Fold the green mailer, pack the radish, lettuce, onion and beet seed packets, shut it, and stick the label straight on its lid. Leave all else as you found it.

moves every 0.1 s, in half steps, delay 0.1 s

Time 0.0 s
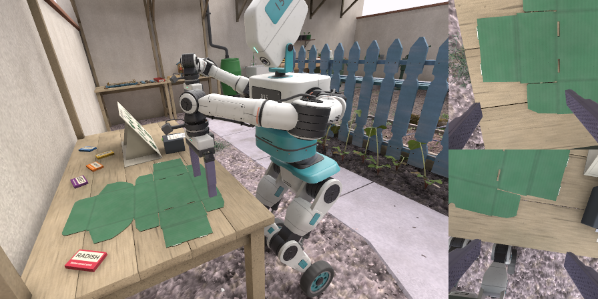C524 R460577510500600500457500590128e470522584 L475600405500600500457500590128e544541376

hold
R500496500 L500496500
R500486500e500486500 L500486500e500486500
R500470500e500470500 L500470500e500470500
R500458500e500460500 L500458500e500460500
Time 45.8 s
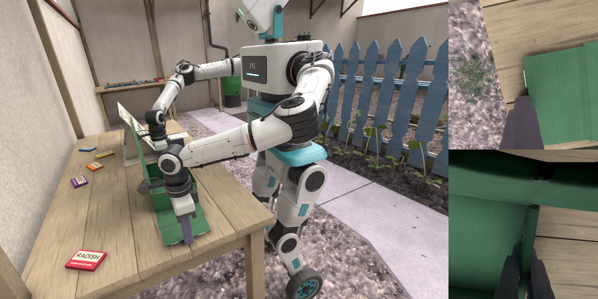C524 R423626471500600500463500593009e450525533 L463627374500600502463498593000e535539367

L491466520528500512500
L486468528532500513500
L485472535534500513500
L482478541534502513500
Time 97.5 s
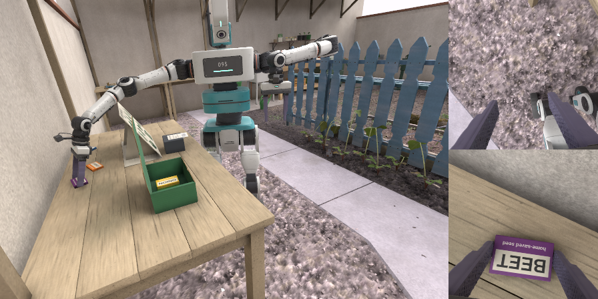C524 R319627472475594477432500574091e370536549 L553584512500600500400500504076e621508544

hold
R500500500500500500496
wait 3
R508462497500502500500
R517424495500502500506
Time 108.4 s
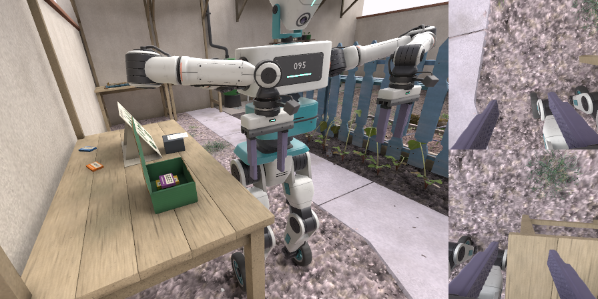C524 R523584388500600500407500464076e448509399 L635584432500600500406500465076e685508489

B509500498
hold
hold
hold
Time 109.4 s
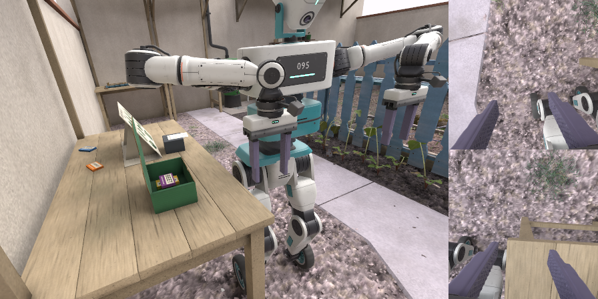C524 R524584385500600500406500465076e450509395 L636584428500600500406500465076e686508484

B499500484
B499500477
B498500470
R498500500 B497500463
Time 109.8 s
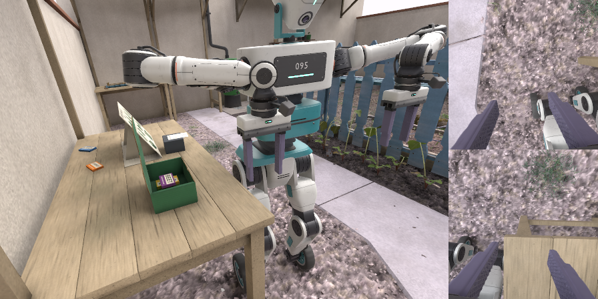C524 R519584387500600500405500469076e445509400 L633584425500600500405500469076e686508478

L498500500 B497500457
B497500451
L500500498 B497500446
B497500441
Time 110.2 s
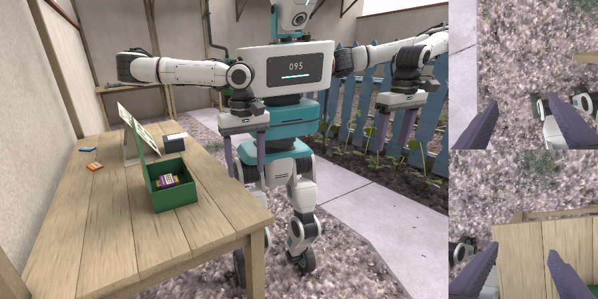C524 R506584393500600500402500482076e434509416 L624584416500600500402500482076e683508461

B496501436
B496501432
B496500428
B496500425
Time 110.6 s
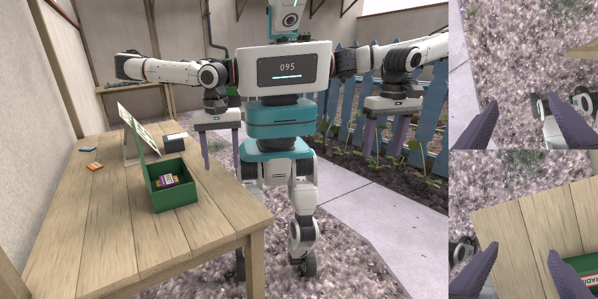C524 R486584407500600500400500504076e420509449 L606584403500600500400500504076e672508431

L498500500 B495500423
B495500421
R500500502 B495500419
B495501417
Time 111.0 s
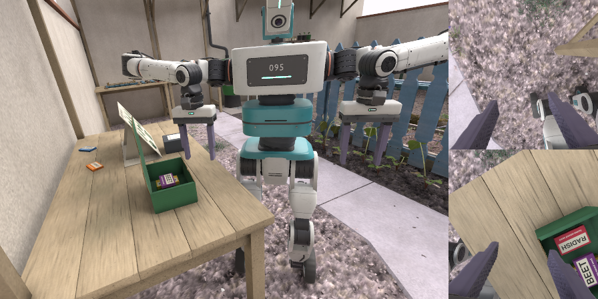C524 R470584424500600500403500525076e415509475 L587584395500600500403500525076e660508411

B495501417
L500500500 B495500418
B495500419
B495500421
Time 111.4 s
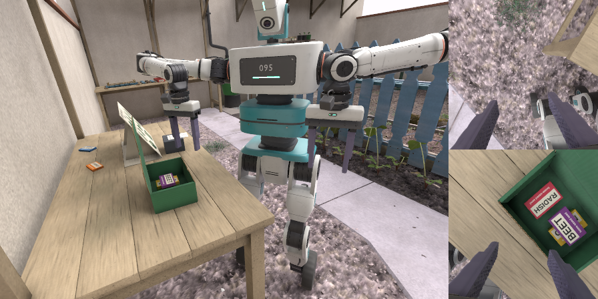C524 R455584452500600500414500551076e417509521 L559584391500600500414500552076e630508383

B495501423
B496501425
B496500428
B496500432
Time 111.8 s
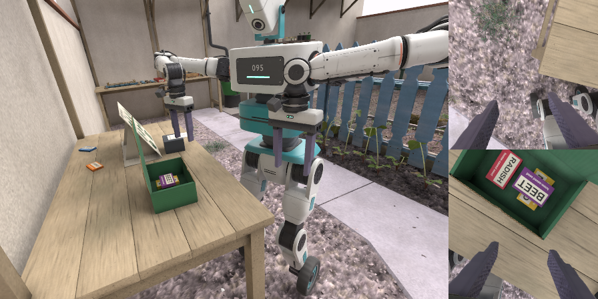C524 R450584474500600500427500568076e425509545 L538584393500600500427500568076e610508372

B496500436
B496500441
B497500447
B497500452
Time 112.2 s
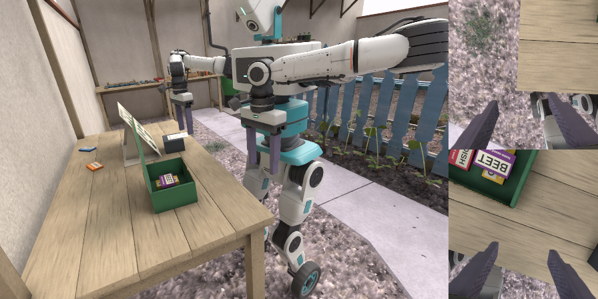C524 R449584499500600500444500583076e442509576 L517584400500600500444500583076e580508363

B498500458
R500500498 L502500500 B498500464
B498500470
B498500477
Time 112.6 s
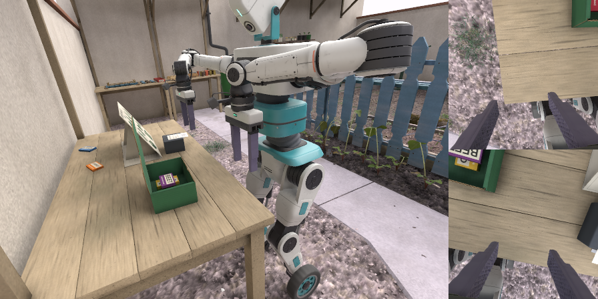C524 R450584511500600500453500588076e451509586 L507584405500600500454500589076e568508362

B499500484
L502500498 B500500491
R500500498
hold
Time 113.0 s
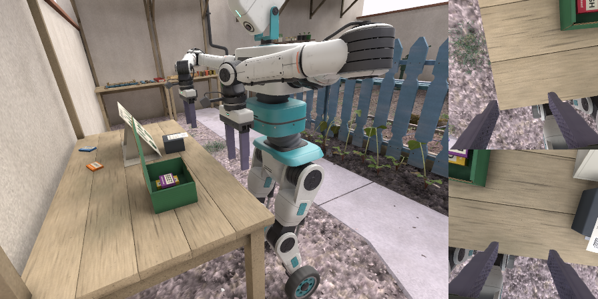C524 R452584517500600500458500591076e456509591 L503584408500600500458500591076e562508362

hold
hold
R481512458499502504481 L462476502500504500506
R464526417495502509462 L423454502498508502513
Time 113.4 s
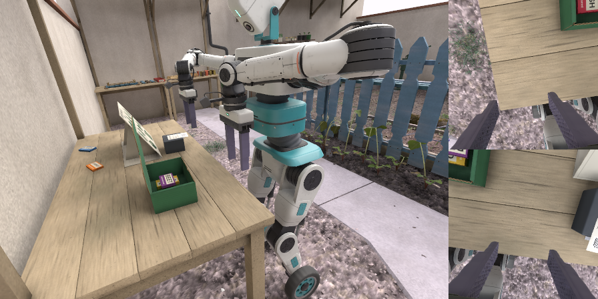C524 R451584515500600500458500591076e454508588 L502583407500600500459500591076e559507362

R456532402496502511500 L409446502498508502500
R456530402496504511460 L412446504498508502517
R458528401494504511460e467500406 L413444504499508504500e440468528
R458530401494504511460 L411446502499508504506e440468532
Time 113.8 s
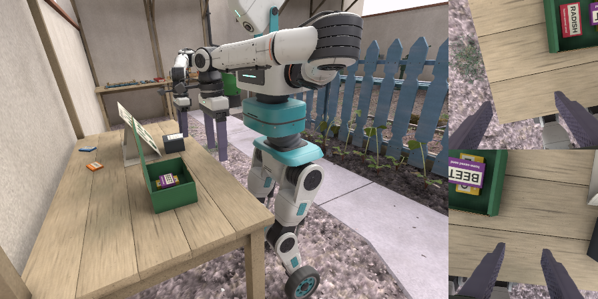C524 R442591494492600497460500592034e444508567 L483571408498600499465500594095e544500367

R461532407494504511474 L411446502499508504500e439472536
R465536419494502511500 L412448504499508504506
R476544449 L412446504497508505500
R488548478 L412446504497508505507
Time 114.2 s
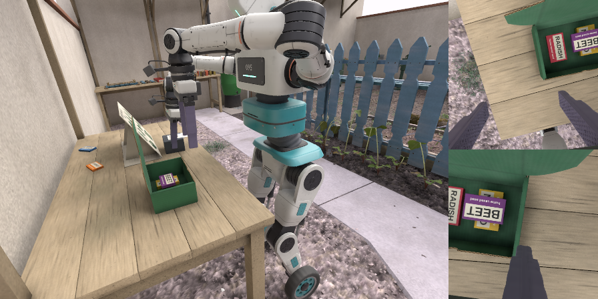C524 R434598475485599494462500593000e441512551 L463559409496600498470501596107e530495376

R497540494498502502500 L409450502499508504500
R500526500 L409454502499508504507
R500520500 L407460501497506505500
R500518500 L403468501497506505504
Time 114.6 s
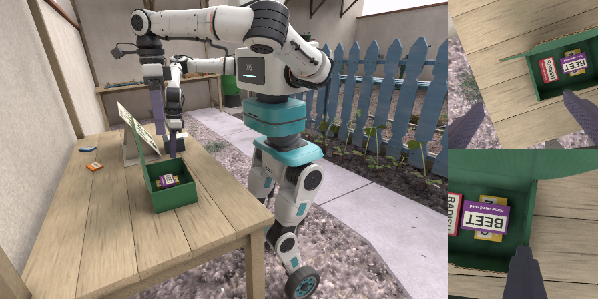C524 R433606474484598494463500593000e441515549 L446549409494600498476501597121e519493385

L410490496
R498510502 L421514490498502502500
L439520487
L468510493
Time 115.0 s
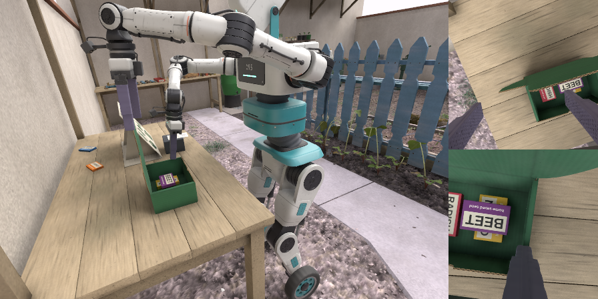C524 R433607473484598493463500593000e441516549 L427546409493600497479501598125e504496404

hold
hold
L497500496500500502500
hold
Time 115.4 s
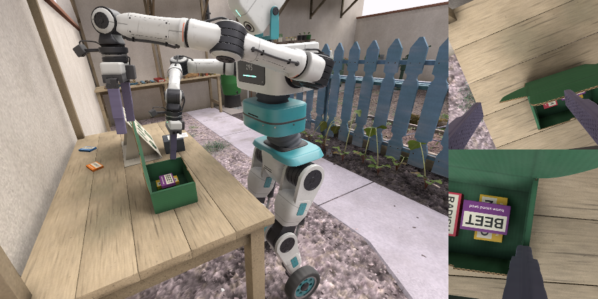C524 R433607473484598493463500593000e441516549 L423547408493600497479502598125e501497409

hold
hold
hold
L498502498
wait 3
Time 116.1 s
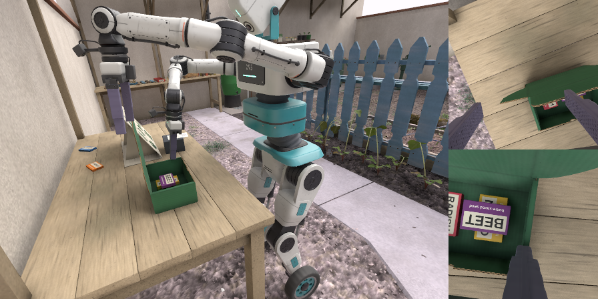C524 R433607473484598493463500593000e441516549 L423547408492600497479501598125e501497408

L507516503
L518530509
L530526513
L543518517e536486448
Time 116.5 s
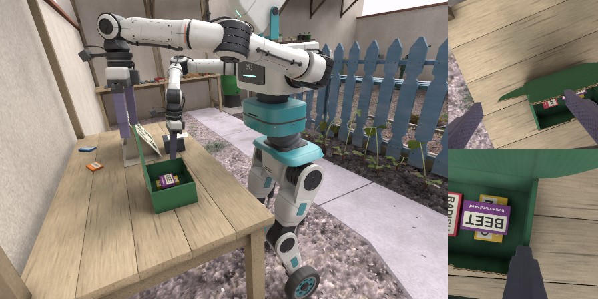C524 R433607473484598493463500593000e441516549 L426551409491600497479501598125e503498403

L546524519
L543534517
L532550513499508492500
R498504502502498498532 L522566511498516486500
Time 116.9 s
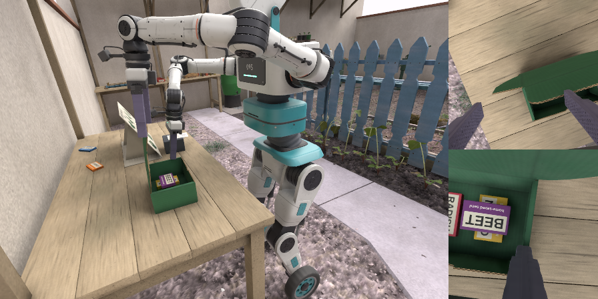C524 R433607473483598493463500593000e441516549 L436553414490600500482498598124e513495391

R499470504503492495500 L509574507496520485500
R499430506503486495540 L496560503496522488500
R501404506504482497540 L492544501497522492500
R501404506505480495540 L490538500497520494500
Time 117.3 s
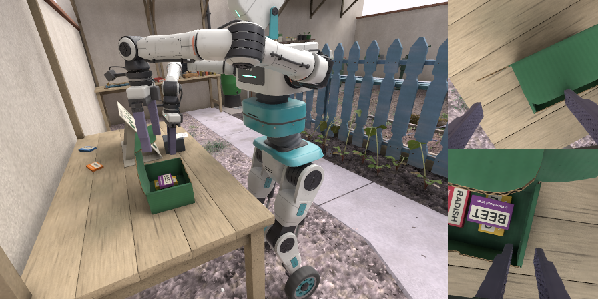C524 R433597474486599494456500590044e441512551 L437565415498600501496499600125e510500391

R499408506505482495540e509456509 L491526497497512496500
R497408505505482495540e511454504 L494512499498504498500
R487410496504480497532 L498502498
R470422487500478500516
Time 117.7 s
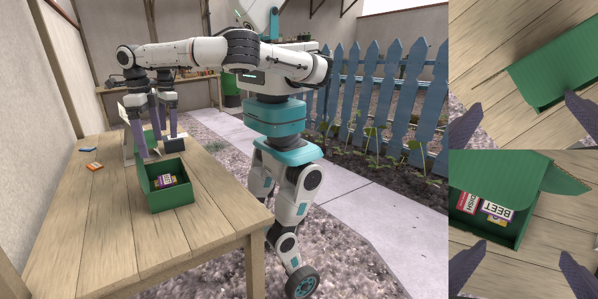C524 R433575475490599495443498582121e443503553 L436569415500600500504499600125e508503393

R443448471494478503500
R424474457491480507500
R416490453489480510500
R420494454487482510500
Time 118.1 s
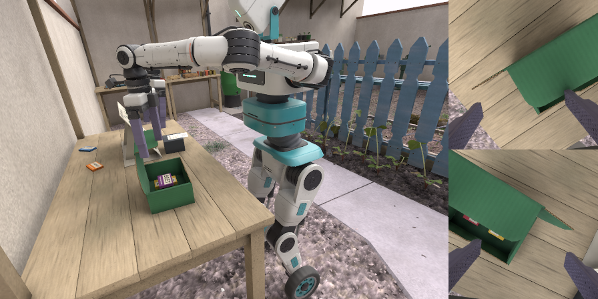C524 R417565467487598488429500571128e443501548 L436569415500600500504500600125e508503393

R449498472491490507500
R480502491497496505500
R498502498
hold
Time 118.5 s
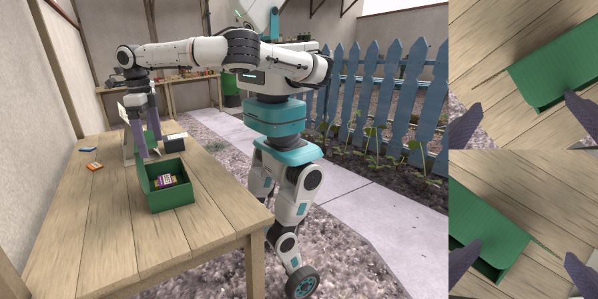C524 R411565463485597483425500567128e443503546 L436569415500600500504500600125e508503393

hold
hold
R491516497495500497500
R481530497491500491500 L496502499500500502500
R477538498490498489500 L485504494504504512500
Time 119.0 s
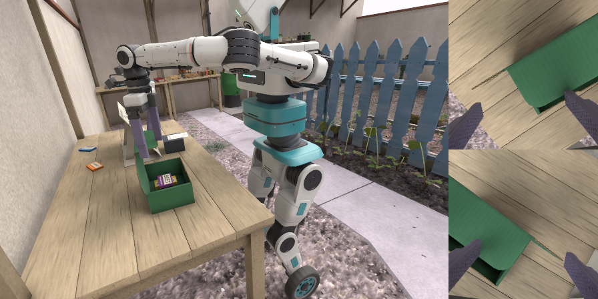C524 R410566463486597482426501567128e443504547 L436568415500600500504500600126e508503393

R479534497491498491500 L472508490507506521500
R488524498 L468506489510508525500
L468506489512508522500
L468514489511508519500
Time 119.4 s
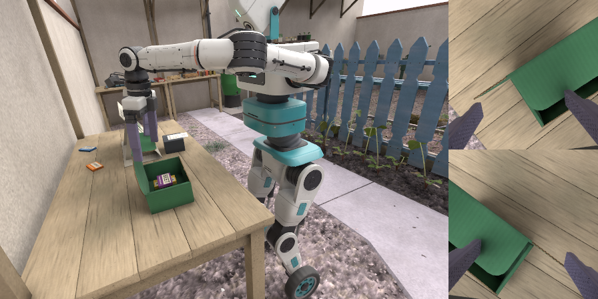C524 R407572462493597475425511565128e442510548 L430570413485599507509494599125e513506386

R498506502 L468524489508508513500
R496522501e499500496 L479534493
R496538501505502505500 L491540497496500503500
R505540503508502511500 L502542502488498504503
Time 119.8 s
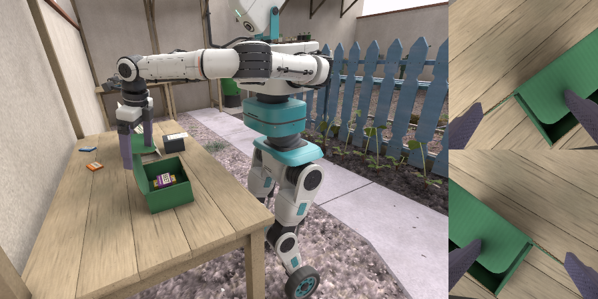C524 R406574463492597476425511566128e442510548 L425574411479597513514490598125e513510385

R513546506512502512482 L513548504484498501485
R513542506512508502500 L515544504489492494500
R511534506509514491467 L512538502498484488470
R509520507504518489500 L511524502504482489500
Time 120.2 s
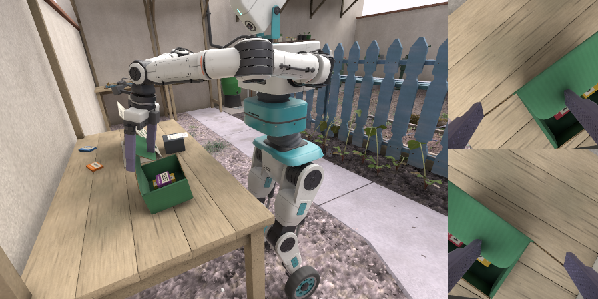C524 R408580464483597485428498569117e442509545 L427580412477597500510502599128e512510386

R517506503502518489468 L515504506504482489460
R517500503502518489500 L517500507502482489473
R511502506505518491477 L515504504502482489469
R511500504507520491500 L512504502502480489500e490490514
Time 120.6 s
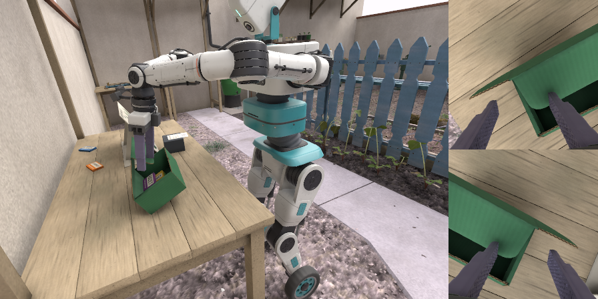C524 R411581465488599490438500579067e442509543 L430581413484599499497500600067e511509387

R511500504507520491471 L512502502500480490470
R511500502505520491500 L511500504500480490500
R511500502505520491467 L509500505502478488467
R508502501505520491500 L507500505502478489500
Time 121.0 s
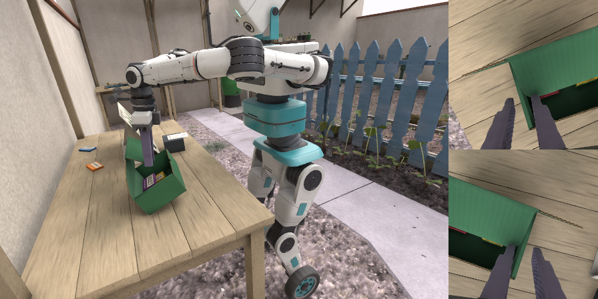C524 R413581466492600495449501586027e442508540 L432581413491600498483500599026e509508390

R506502499505520491500 L507502503500480490500
R506500497505518491500 L503502506503482491500
R504498497503514493500 L499500506503486493500
R504500497502508498500 L499500504501492496500
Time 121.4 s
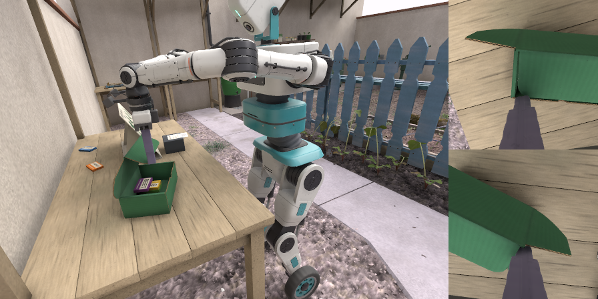C524 R414581466499600499463500593000e443509536 L433581414499600499468500595000e506508393

R502500498
R500500498500500500500
hold
hold
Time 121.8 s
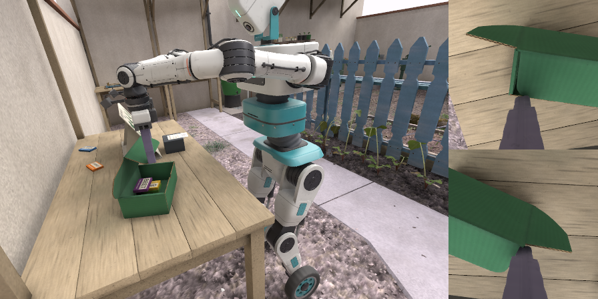C524 R415581465500600500466500594000e443509535 L433581415501600500464500593000e505509395

hold
hold
R525510514498506512510
R549518529496514525507
R557528529495518533515e503470554
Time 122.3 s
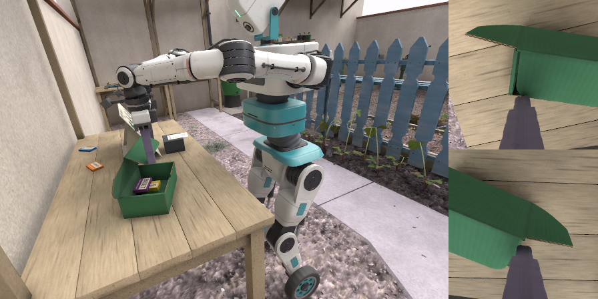C524 R420583468490600499471498596000e442507542 L433581415501600500465500594000e505509395

R553548514494520539500e503482518
R548568496492522542530e501500480
R538580482488522542500
R521578478490518536500
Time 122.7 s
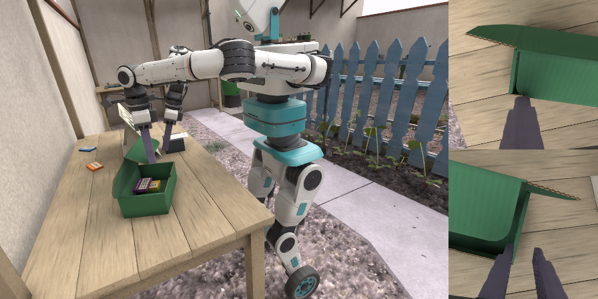C524 R429594469463593497485497599030e443505542 L433581415501600500465500594000e505509395

R497568484493510521500
R478560491495504509500
R471556496
R475542498500500500493
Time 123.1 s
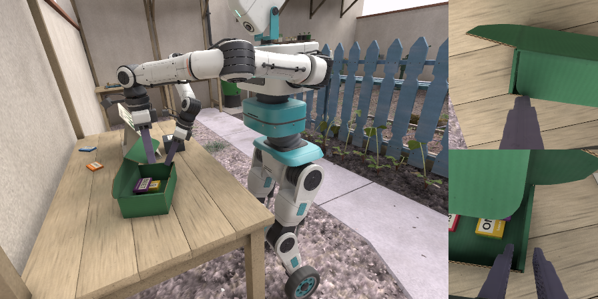C524 R428609466450586496492500600030e443513532 L433581415501600500465500594000e505509395

R488520498
hold
hold
R500498500500500500493
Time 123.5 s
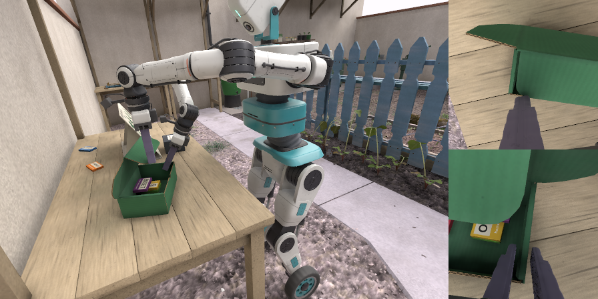C524 R426613466450586496492500600023e442517531 L433581415501600500465500594000e505509395

hold
R500500500500500500493
hold
R500500500500500500497
